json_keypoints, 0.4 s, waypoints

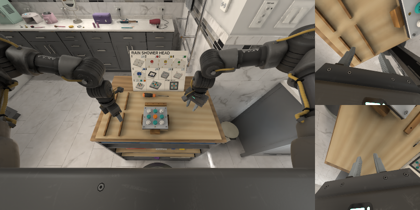R 478 -200 134, 0 0 -100, 71 70 0, 35. L 420 230 134, 0 0 -100, -71 -70 0, 70. Base. Head 0 54. Camera 123 0 649, 58 0 -81, 0 -100 0
{"right": {"points": [478.3, -199.6, 254.3, 458.6, -218.7, 134.3, 497.5, -180.4, 134.3]}, "left": {"points": [420.4, 230.2, 254.4, 388.5, 198.8, 134.4, 452.4, 261.9, 134.4]}, "base": [0.0, 0.0, 0.000], "head": [0.001, 0.949]}

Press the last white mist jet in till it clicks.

{"done": true}
